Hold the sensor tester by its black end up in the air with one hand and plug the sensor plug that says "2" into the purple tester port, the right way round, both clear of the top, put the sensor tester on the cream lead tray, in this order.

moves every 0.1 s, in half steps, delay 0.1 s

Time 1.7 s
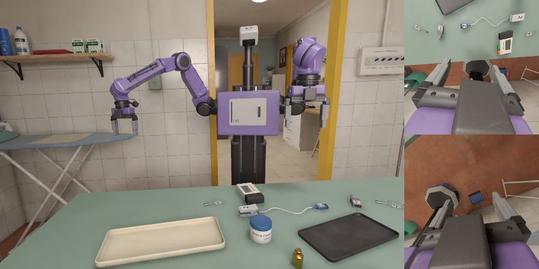C512 R406550492500600500403500523094e472463533 L582534416500600500403500523094e613463492

hold
B504500501
B516500505
B531500510
B546501515
B557501519
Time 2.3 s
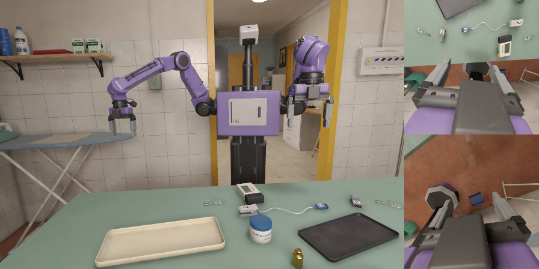C512 R405550479500600499402500521094e471463520 L583533407500600499402500521094e612463483

B563501520
B564501519
B559501519
B550501517
B537501512
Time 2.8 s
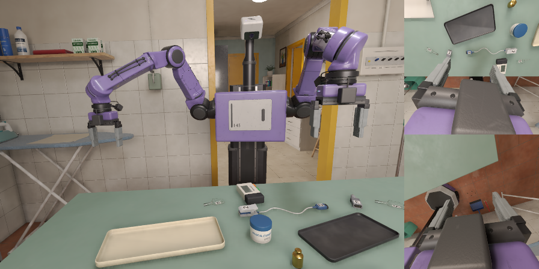C512 R405550438500600500401500514094e468463485 L587534378500600500401500514094e612463458

B522500506
hold
hold
hold
hold
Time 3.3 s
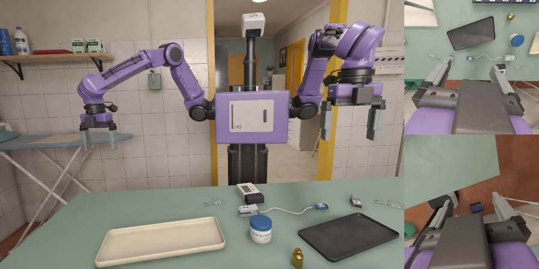C512 R405550432500600500401500513094e467463479 L588533374500600500401500513094e612463453

hold
hold
hold
hold
hold
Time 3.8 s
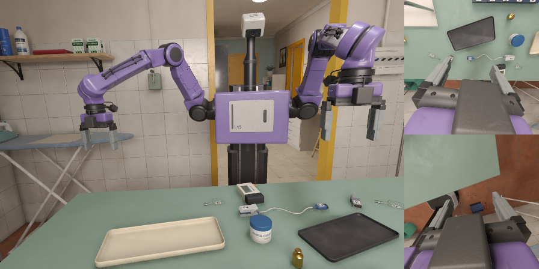C512 R405550432500600500401500513094e467463479 L588534374500600500401500513094e612463453

hold
hold
R519504497500498500500 L502506504498506501460
R539508494 L502514508498512501460
R574514488500494500500 L503528514497522504463
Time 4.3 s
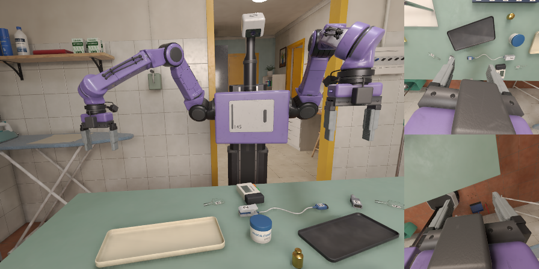C512 R407551431500600500401500513094e469463479 L588535374500600499401500516054e612463453

R603518483500494500500 L505538520495530504500
R623522478500492500500 L506546522496534506500
R630526479500492500500 L507548523494536505500
R630526479500490500500 L505548524495536504500
R630528479502490499500 L505548524494536505500
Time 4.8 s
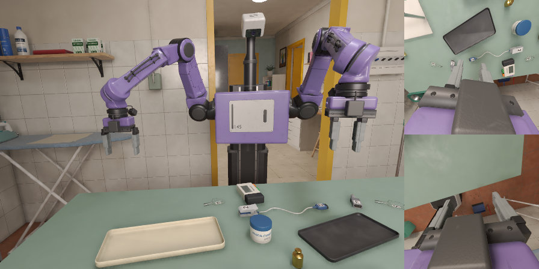C512 R431555427499600500400499507094e482458479 L589544378496600497408497538039e618461455

R630526479501492497500e571492499 L505548524496536506500
R632526478501492497500 L506548526495536507500
R632526478499492498500 L506548526496536506500
R632526478500490500500 L506548526494536505500
R630526479499492498500 L505548524495536504500
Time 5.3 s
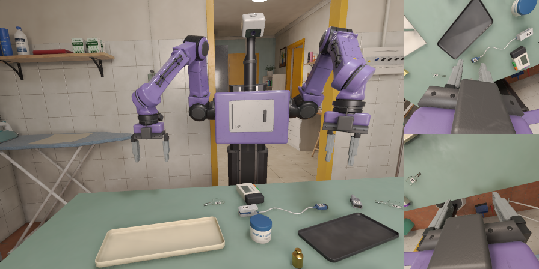C512 R458561423499600500400499501094e497457479 L590554383490599495421495561039e625462455

R629526477499492498500 L503550525494536505500
R632528478499492498500 L505550524495536504500
R631528476499492498500e527502500 L506550526495536507500
R632528478501490497500e504500498 L506548526496536506500
R631526476499490498500e483500493 L505548524495536507500
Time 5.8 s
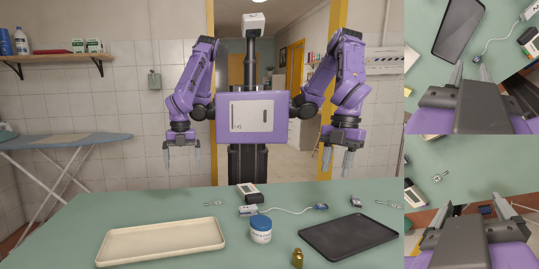C512 R486567419499600500400499495094e506458479 L591564389485599495440495580039e633464454

R631524476499490498500e491506487 L503548525495536504500
R631526476499492498500e496510478 L503550523494536505500
R633528475499492498500e499516467 L505550524494536505500
R631530476499492498500e497522457 L504550522494536505500
R629536477499492498500e497530448 L503550521495536504500
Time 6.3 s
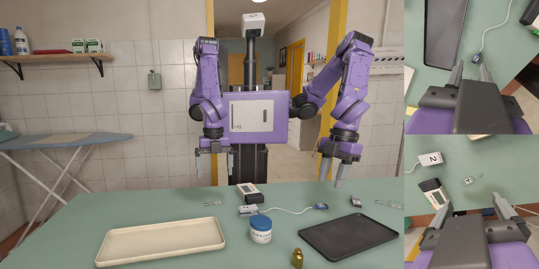C512 R513573414499600500401499489094e506460474 L592575394480598495463497593039e640469451

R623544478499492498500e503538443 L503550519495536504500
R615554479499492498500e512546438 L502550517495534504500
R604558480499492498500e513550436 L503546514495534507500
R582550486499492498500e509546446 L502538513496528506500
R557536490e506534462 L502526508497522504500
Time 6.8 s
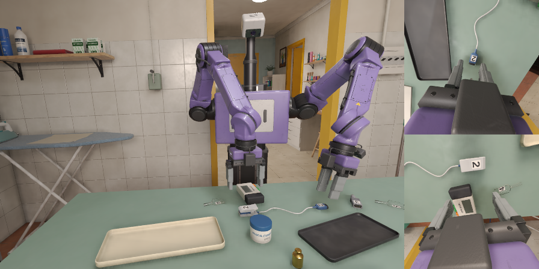C512 R536583410499600500401499483094e508469462 L592585397475597498487499599039e646476446

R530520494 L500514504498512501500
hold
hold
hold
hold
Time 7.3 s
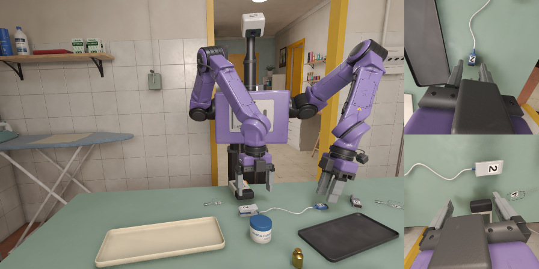C512 R540586409500600500402500482094e509472460 L592587398474597498493500600039e647477446

hold
R490500512500500500486 L493498499500500500492
R482498522 L485498501
R471498536500502500500 L478504500
R465498542500504500500 L476510501
R463510543 L482520500
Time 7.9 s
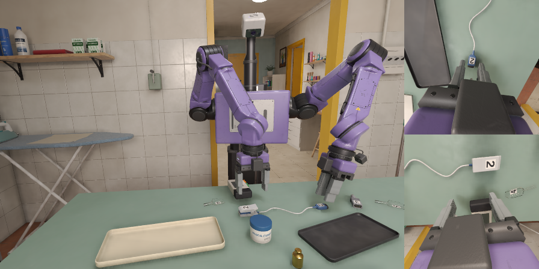C512 R537586413500600500402500482080e507469462 L590587397474597498493500600031e645477444

R468524536500504500500 L489528501
R481538525 L496532502500498500500
R490546512 L500530500
R497540504501502502500 L500524500
R498530501 L500516500
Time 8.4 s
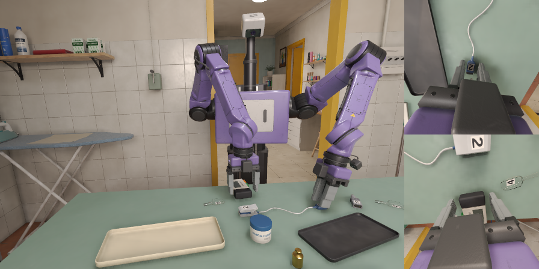C512 R532592419500600500401500484080e507470461 L588592397474597498492500600031e642479441

R500516500 L500510500
hold
hold
R500500500500500500460 L500498500500500500469
R500500500500500500460
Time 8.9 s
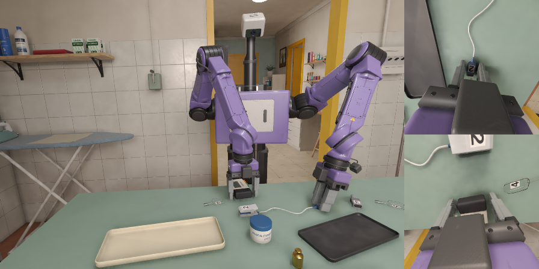C512 R532595419499600500401500485080e508471460 L588594397475597498492500600031e642480440

R500500500500500500460
R500500500500500500490 L500500500
R500498500500500500490
R500498500500500500490
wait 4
R501490502 L500490500
R501478502 L498482501
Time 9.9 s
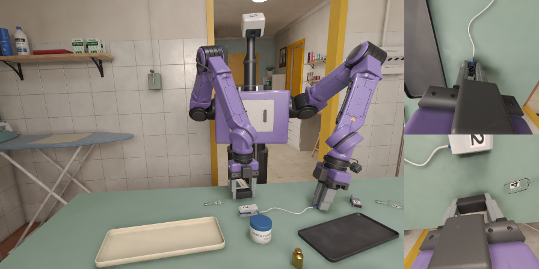C512 R532595419500600500401500485059e508471460 L588594397475597498492500600019e642480440

R500456500500498500500 L491472500503500501500
R500438500497496499500 L483468502507498501500
R499422498489490501500 L474462502513496500500
R500416496479482503500 L467460501521492501500
R503414492473474504500 L458454501527492500500
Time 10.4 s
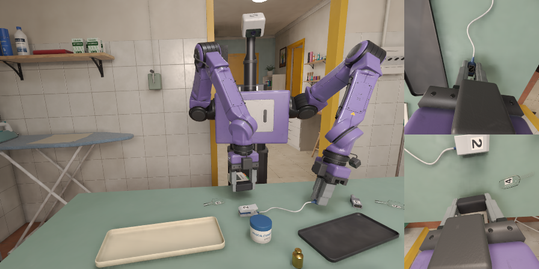C512 R532584418500600496402499482059e505464469 L586588397474597502490495599019e642478441

R506414490470470506500 L451452500531490500500
R512414488468470507500 L442450500536488500500
R517414485467470505500 L433452500538486501500
R523416484467470505500e485472570 L427454500543484501500
R530418483469470504500e459478549 L424456499546484502500
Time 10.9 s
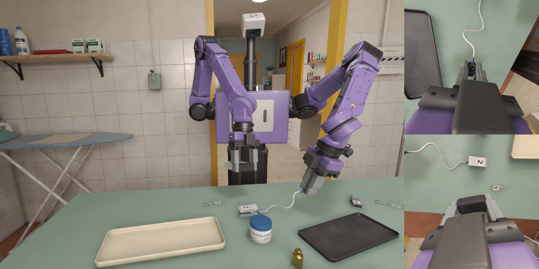C512 R534566416499596473408489463059e505455486 L574578397473594523482472594019e634481436

R533418481467470505500e442486531 L423458498547484501500
R537418480467470505500e434490519 L423458498547484501500
R539420479467470505500e437496513 L423456498547484501500
R542420482467470505500e446498509 L426454499547484501500
R544420481467470505500e453500510 L433448500547482501500
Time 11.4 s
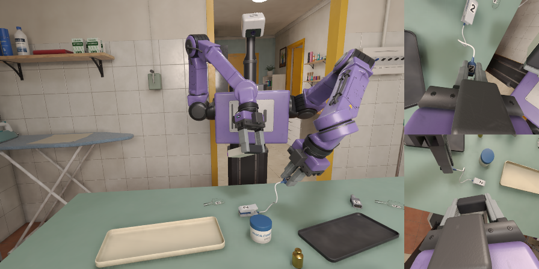C512 R541549412504587452418475448059e493453491 L558569397468581549472442577019e622490429

R545420482467470505500e460500509 L440442500547482501500
R544420481467470505500e459504502 L451436500547482501500
R545420482467470505500e455506495 L457432499547484501500
R545420482467470505500e453512485 L466426499547484501500
R545420482467470505500e451516477 L473422500547484501500
